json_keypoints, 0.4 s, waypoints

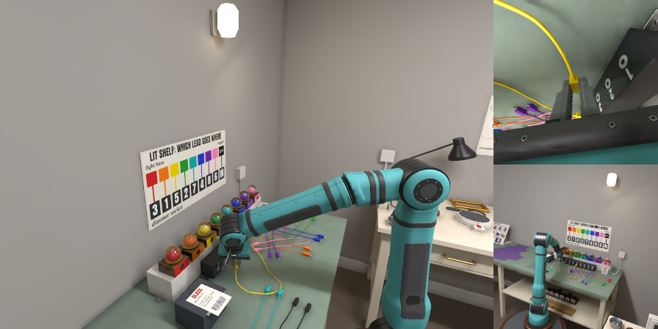R 576 247 45, 27 -35 -90, 79 62 -1, 12. Camera 6 828 681, 64 -71 -29, -74 -67 1
{"arm": {"points": [543.7, 288.2, 152.8, 563.1, 236.7, 45.0, 588.2, 256.3, 44.8]}}

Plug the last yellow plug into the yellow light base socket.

{"arm": {"points": [548.5, 256.8, 204.7, 597.0, 235.0, 96.7, 601.5, 254.5, 96.6]}}
